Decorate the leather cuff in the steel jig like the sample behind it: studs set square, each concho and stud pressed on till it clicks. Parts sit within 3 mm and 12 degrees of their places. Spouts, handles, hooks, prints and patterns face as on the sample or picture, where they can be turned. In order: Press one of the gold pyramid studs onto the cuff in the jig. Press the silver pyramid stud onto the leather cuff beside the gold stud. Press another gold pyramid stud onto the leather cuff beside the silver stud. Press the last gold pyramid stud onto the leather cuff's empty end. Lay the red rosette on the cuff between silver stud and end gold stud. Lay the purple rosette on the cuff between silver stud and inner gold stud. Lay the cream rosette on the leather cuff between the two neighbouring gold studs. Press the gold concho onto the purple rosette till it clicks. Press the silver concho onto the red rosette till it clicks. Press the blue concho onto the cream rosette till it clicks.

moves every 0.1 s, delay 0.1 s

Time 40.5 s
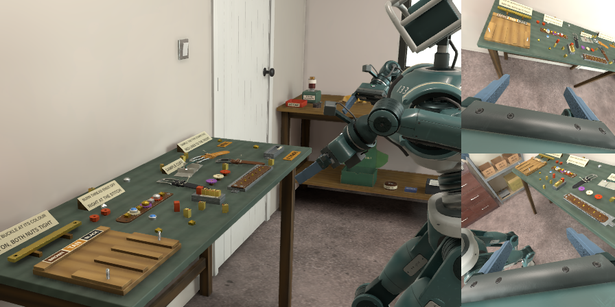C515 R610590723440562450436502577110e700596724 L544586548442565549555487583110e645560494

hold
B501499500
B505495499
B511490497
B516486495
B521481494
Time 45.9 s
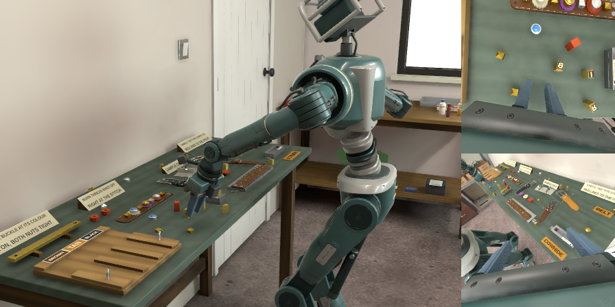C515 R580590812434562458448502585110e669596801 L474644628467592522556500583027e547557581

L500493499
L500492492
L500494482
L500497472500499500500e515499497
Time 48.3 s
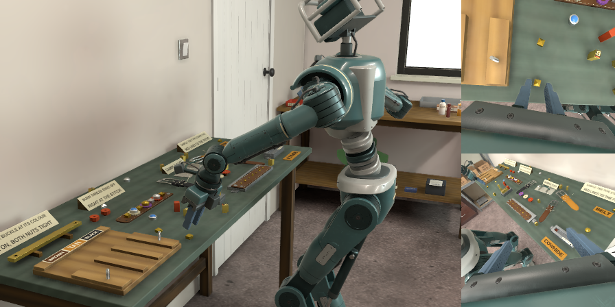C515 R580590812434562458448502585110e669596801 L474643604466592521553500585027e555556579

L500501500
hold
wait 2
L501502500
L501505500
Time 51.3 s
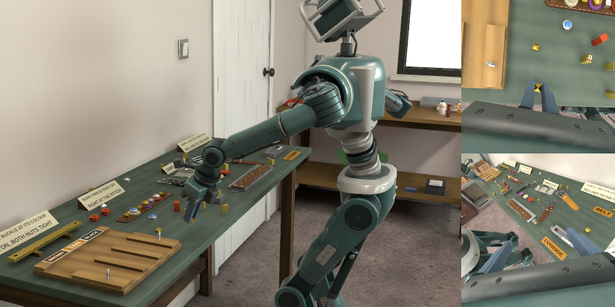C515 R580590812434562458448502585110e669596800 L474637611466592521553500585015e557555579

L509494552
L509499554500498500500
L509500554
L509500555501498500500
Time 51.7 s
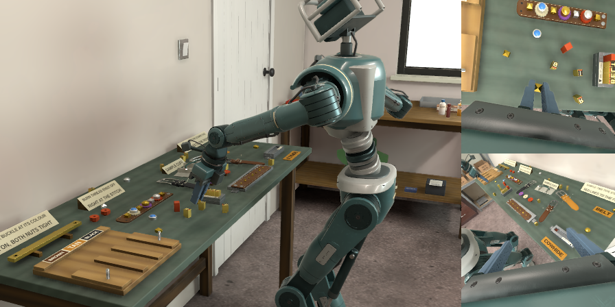C515 R580590812434563458448502585110e669596800 L477634630466592519551501586015e552555580

L509500555501498500500
L509500554
L509500553500498500500
L511500554
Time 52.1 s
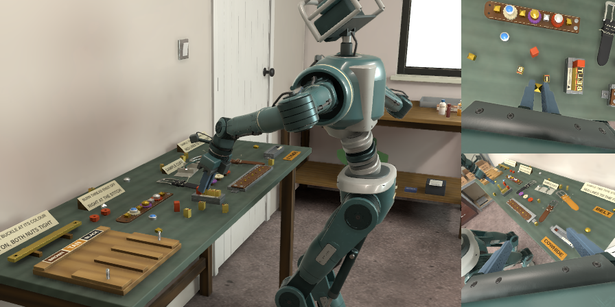C515 R580590812434563458448502585110e669596800 L481634653465592519549500587015e538560583

L514500554500498500500
L517500552501498500500
L520500551501498499500e455516536
L524500549500498499500
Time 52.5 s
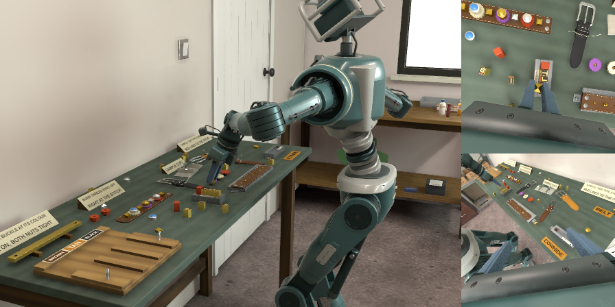C515 R580590812434563458448502585110e669596801 L488634678465592519546500589015e515570598

L527500547500498500500
L531501546500498500500
L533502544
L533508541500499500500
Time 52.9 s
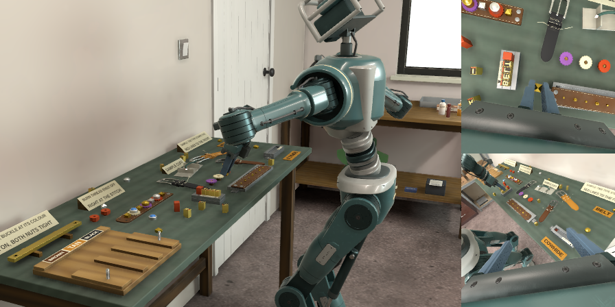C515 R580590812434563458448502585110e669596801 L500634698465592517544500590015e499579619

L530515536500498500500e483525555
L519520523e492519535
L508520509e500513513
L502514501e502506500
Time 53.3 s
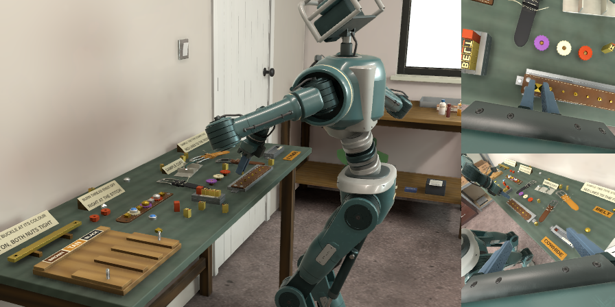C515 R580590812434563458448502585110e669596801 L510640710464592516542501591015e495586635

L500507500
hold
hold
hold
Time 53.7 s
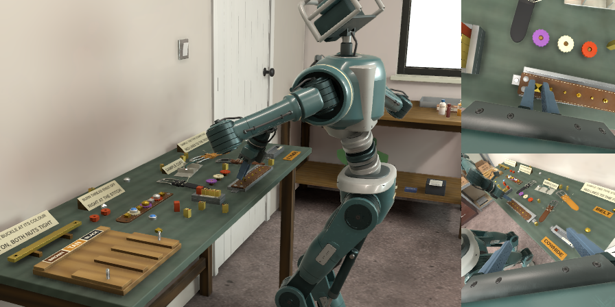C515 R580590812434562458448502585110e669596800 L510644710464592516542500591015e495588635

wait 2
L500501499
L500503498
L500506498
L500509499
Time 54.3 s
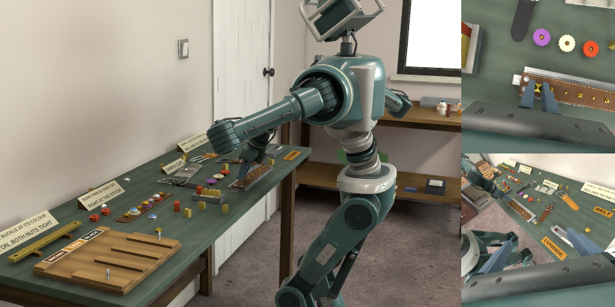C515 R580590812434562458448502585110e669596800 L510644710465592517542500591015e496588634

L500509500
L500507500
L500506500
L500507500
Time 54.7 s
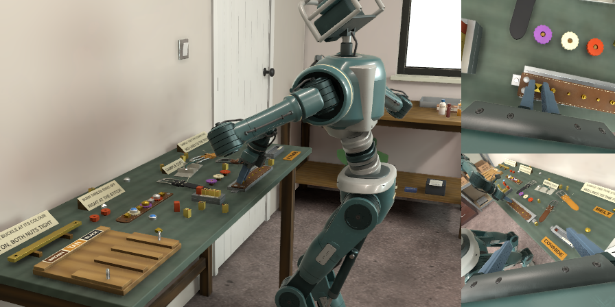C515 R580590812434562458448502585110e669596800 L510647710464592517542500591015e496589634

L500510500
L500511500
L500514500
L500516500
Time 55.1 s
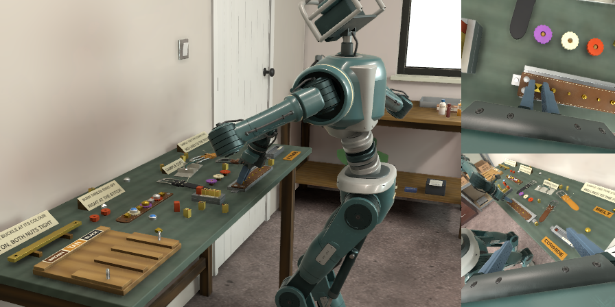C515 R580590812434562458448501585110e669596800 L510647710464592517542500591015e497590634

L500517500
hold
hold
L500513500
L500508500
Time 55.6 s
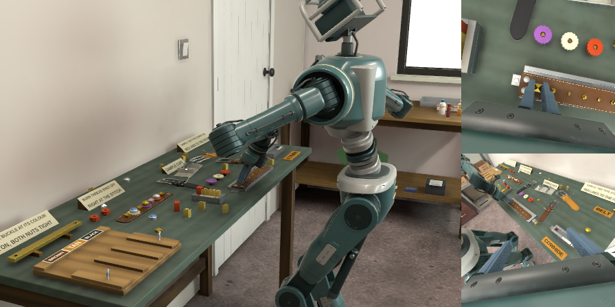C515 R580590812434562458448501585110e669596800 L510647710462591517542500591015e497590634

L500504500
L500500500500500499510
L500499500500500499508
hold
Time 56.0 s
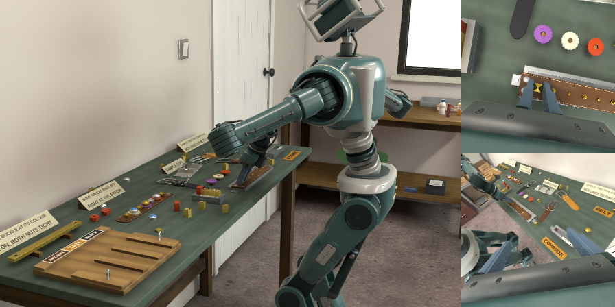C515 R580590812434563458448502585110e669596801 L510647710464592517542500591023e497590634

hold
hold
hold
L500494500
L499487500
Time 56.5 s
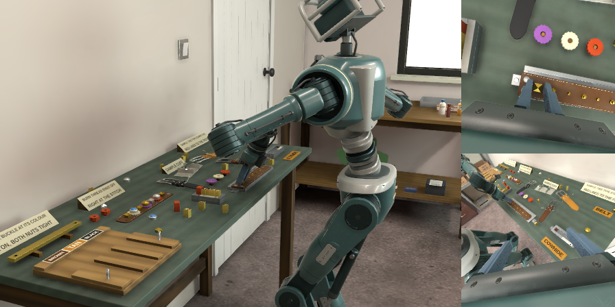C515 R580590812434562458448502585110e669596801 L510646710464592517542500591023e496589634

L494475498500497501500
L486468494500493501500e494480497
L470472489500489502500
L454482484500488502500
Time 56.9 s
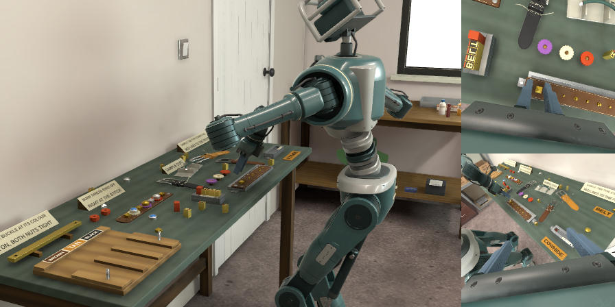C515 R580590812434562458448502585110e669596801 L506636708462591515536500593023e495585633

L446491480500487502500
L445497480500487502500
L445499481500487503500
L445499480500487503500
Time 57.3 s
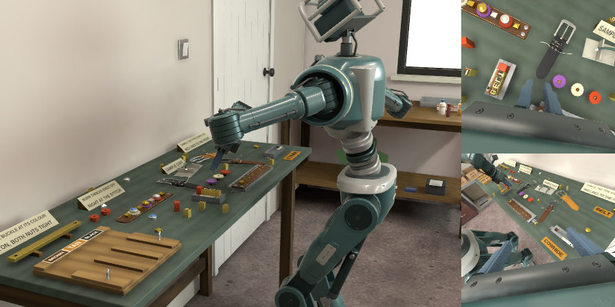C515 R580590812434562458448502585110e669596801 L484633700458590507518501598023e497579624

L445499479500487503500
L445500479500488502500e501493495
L446499478500488502500
L447499477500487503500
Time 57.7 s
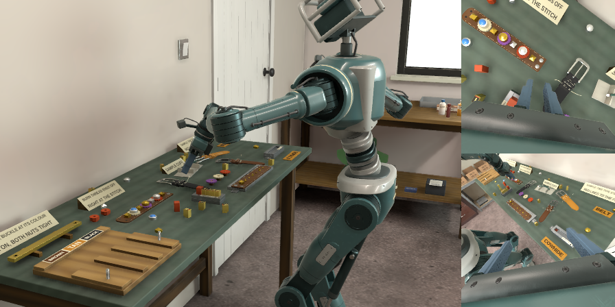C515 R580590812434562458448502585110e669596801 L460633692454589498500502600023e498576620

L447499476500487503500
L448500475500487503500
L449500474500487503500
L450500473500488503500
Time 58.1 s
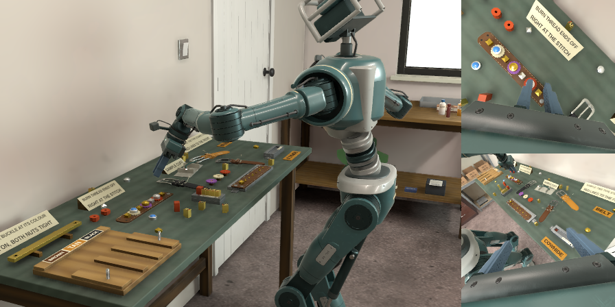C515 R580590812434562458448502585110e669596801 L435633680452587488478502598023e497576622

L449500473500488503500
L450501473500487503500
L452508474500487503500
L458515477500488502500
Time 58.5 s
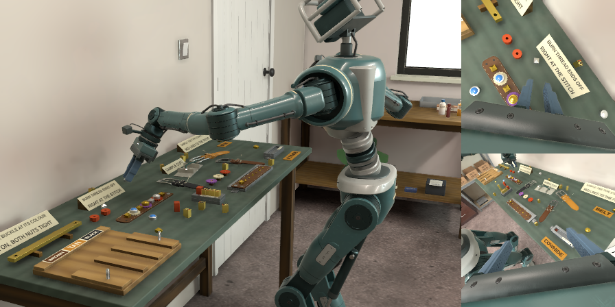C515 R580590812434562458448502585110e669596801 L414634668452585479460500592023e494577629

L473521486500492502500
L488522495500496502500
L498516500499498501500
L500507501
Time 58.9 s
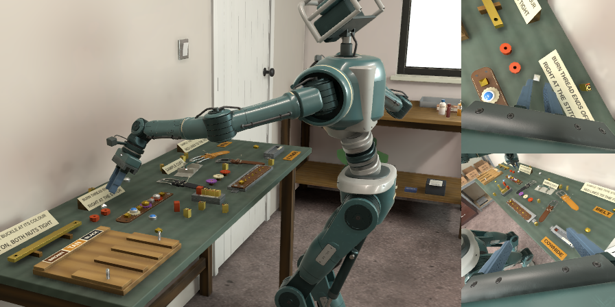C515 R580590812434563458448502585110e669596801 L406641664452584475453500588023e493579636

L500503501
hold
hold
hold
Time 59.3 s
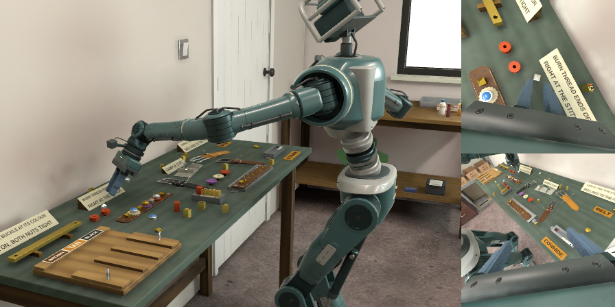C515 R580590812434562458448502585110e669596801 L406642664452584474453500588023e492580637

hold
L500501499500500500497
L498504498500500500497
L496507496
L494510495
L493511495501501500500
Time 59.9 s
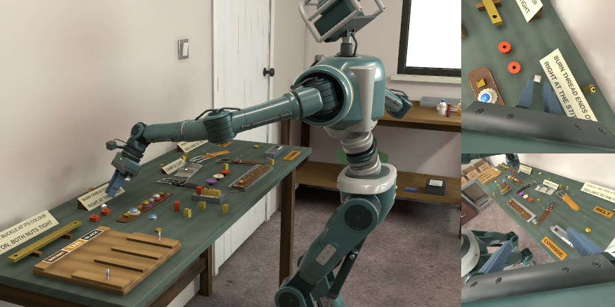C515 R580590812434562458448502585110e669596801 L405645663452584474452500588020e492581639

L493512496
L493512496
L493512497
L495509498
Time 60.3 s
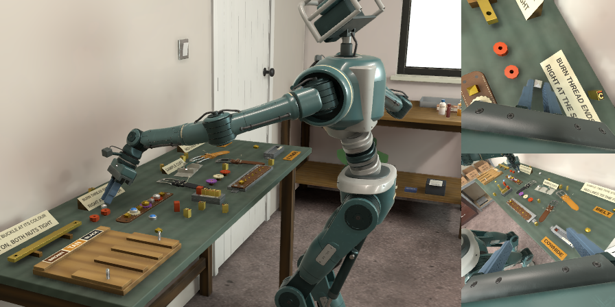C515 R580590812434562458448502585110e669596801 L402650661452584475453500588020e492584642

L497506498
hold
hold
hold
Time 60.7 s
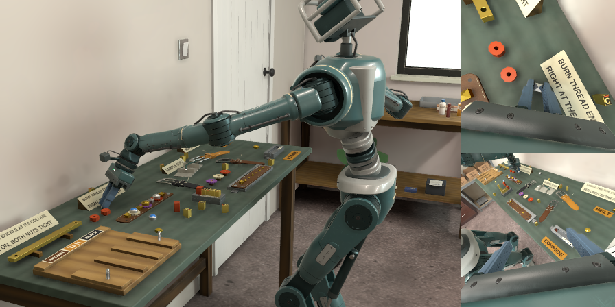C515 R580590812434562458448502585110e669596801 L401652661452584475453500588020e492584644

L499500500500500500480
hold
hold
hold
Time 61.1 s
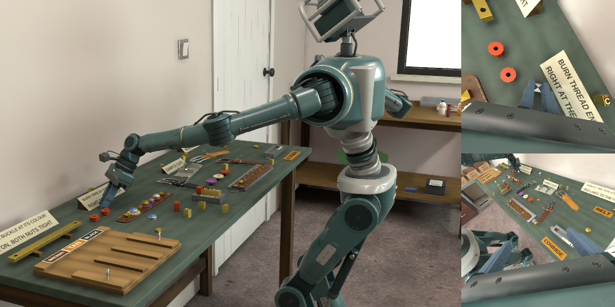C515 R580590812434562458448502585110e669596801 L401652661452584475453500588015e492584644

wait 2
L503495501
L507489503
L512478506499502500500
L518470510499504500500e504483472
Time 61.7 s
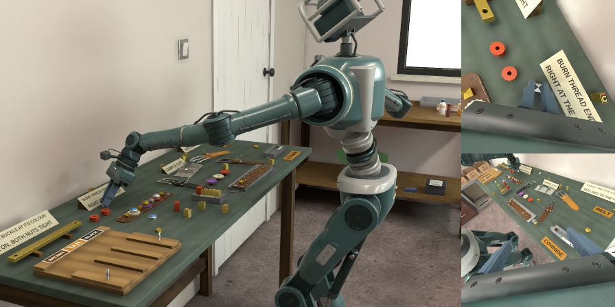C515 R580590812434562458448502585110e669596801 L402650661452584475453500588015e492583642

L527466515500507500500e505480467
L536468519500510500500e507483467
L542477523500511500500
L546487526500511499500
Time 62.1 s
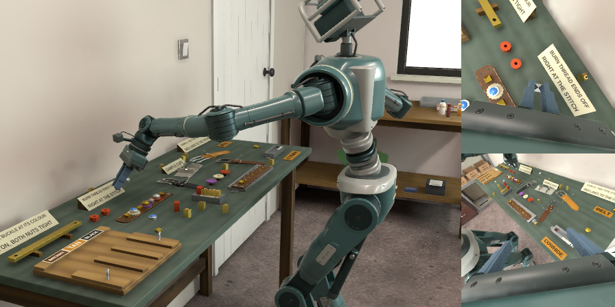C515 R580590812434562458448502585110e669596801 L415635669449584480464500593015e495576626

L548495528500511499500
L549499528500510500500
L550501528500510500500
L550502528500511499500
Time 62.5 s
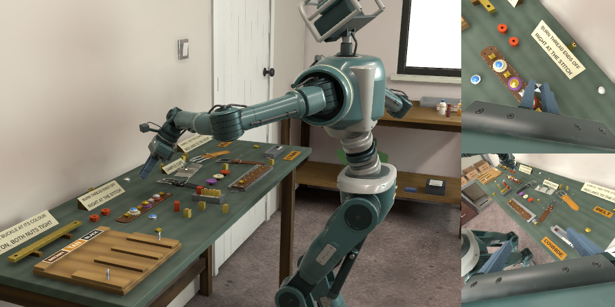C515 R580590812434562458448502585110e669596801 L435633680446584489479499598015e498576620

L549502528500511499500
L549501528499511499500
L550501529499511500500
L549501529500511500500e495502510
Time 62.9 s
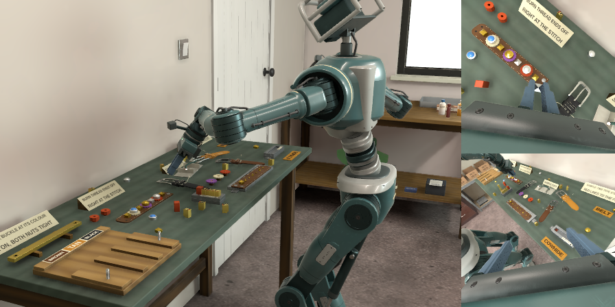C515 R580590812434563458448502585110e669596801 L457633691446584497495500600015e498578620

L549501528500511500500
L549501528500511500500
L550502528500510499500
L549501528500510499500
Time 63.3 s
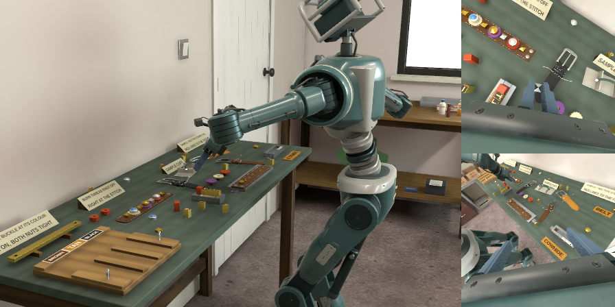C515 R580590812434563458448502585110e669596801 L475633702445584505509500600015e496579625

L550500528500511500500
L550501528500511500500
L550501529500511500500e491504544
L549503529500511500500e489491551
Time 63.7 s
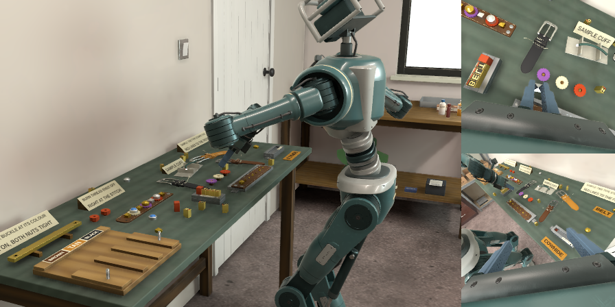C515 R580590812434563458448502585110e669596801 L499633715448584514526500597015e493585643

L545512526500511500500e492487552
L538523521499510500500e497495545
L523526513500507500500e502505526
L509523506500504499500
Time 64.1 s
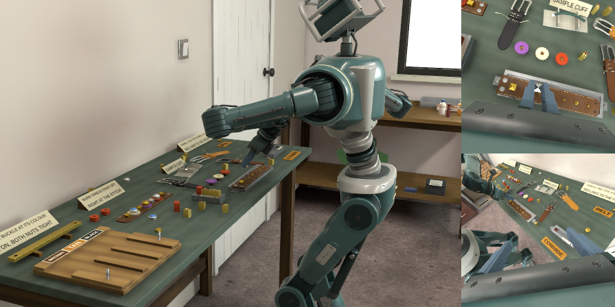C515 R580590812434563458448502585110e669596801 L515638724449584521539500592015e491582659

L501515501
L499507500
hold
hold
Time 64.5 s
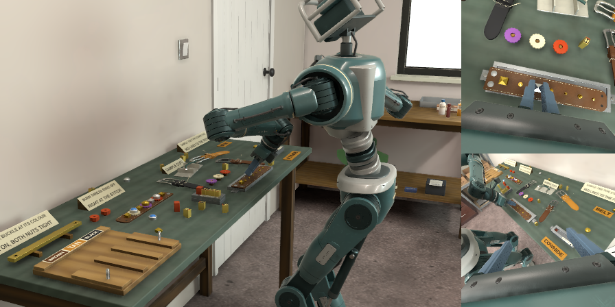C515 R580590812434563458448502585110e669596800 L518645725451584523542500591015e492585661

hold
L500500500
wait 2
L500503499
L500507499
L500507499
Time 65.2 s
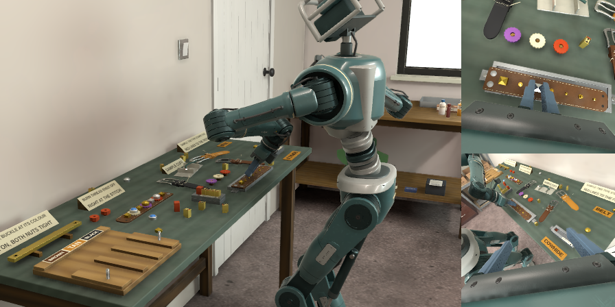C515 R580590812434562458448502585110e669596800 L517646725451584523542500591015e492586661

L500506499
L499506500
L499507500
L499510500
